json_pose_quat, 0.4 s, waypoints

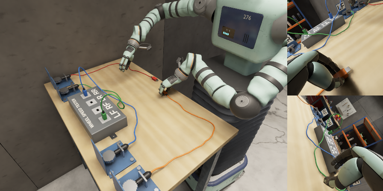R 496 -278 101, 38 3 -92, 70 64 31, 30, tips 12 18 104, 18 60 105, 4 60 106. L 363 -104 15, 2 -31 -95, -100 -7 0, 13, tips 13 -26 104, 17 -51 105, 3 -51 105. Base. Camera 765 490 546, -34 -71 -61, -89 46 -3
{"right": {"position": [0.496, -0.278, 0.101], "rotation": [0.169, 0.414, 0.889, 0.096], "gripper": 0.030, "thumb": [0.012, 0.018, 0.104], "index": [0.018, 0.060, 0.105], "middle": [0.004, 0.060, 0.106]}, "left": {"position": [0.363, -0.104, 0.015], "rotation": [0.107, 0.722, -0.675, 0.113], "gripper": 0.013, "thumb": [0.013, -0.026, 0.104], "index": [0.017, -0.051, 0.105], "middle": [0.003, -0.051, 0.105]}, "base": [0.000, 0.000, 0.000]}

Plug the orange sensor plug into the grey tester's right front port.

{"right": {"position": [0.497, -0.277, 0.102], "thumb": [0.012, 0.017, 0.104], "index": [0.018, 0.061, 0.105], "middle": [0.004, 0.061, 0.105]}, "left": {"position": [0.367, -0.107, 0.040], "rotation": [0.057, 0.697, -0.707, 0.104], "gripper": 0.001, "thumb": [0.014, -0.041, 0.099], "index": [0.017, -0.041, 0.101], "middle": [0.004, -0.046, 0.102]}, "base": [0.000, 0.000, 0.001]}
